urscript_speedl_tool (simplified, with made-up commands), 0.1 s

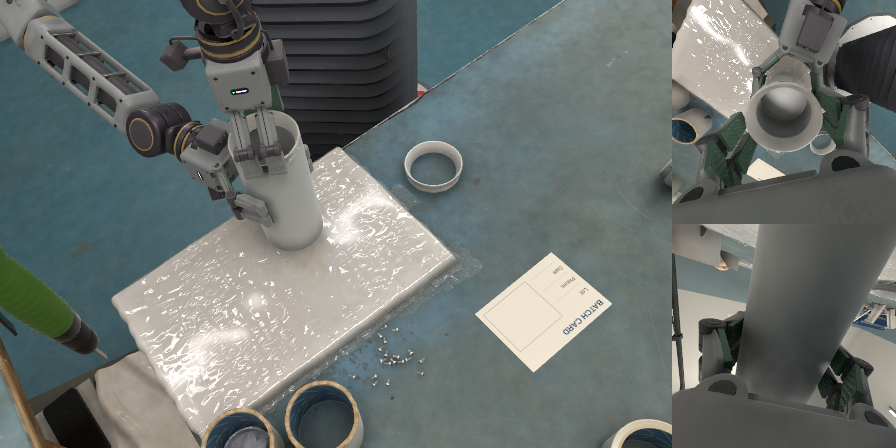R -149 630 473, 85 -1 -53, 53 -1 85, 89. L -155 534 477, 0 100 1, -10 -1 100, 88. Camera 742, -10 84 54, 99 12 0

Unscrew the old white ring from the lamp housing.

right: speedl(in_tool([0.000, 0.000, 0.000, 0.00, 0.00, 0.00]), a=5)
right: rq_move(75)
left: speedl(in_tool([0.000, 0.000, 0.000, 0.00, 0.00, 0.00]), a=5)
left: rq_move(31)
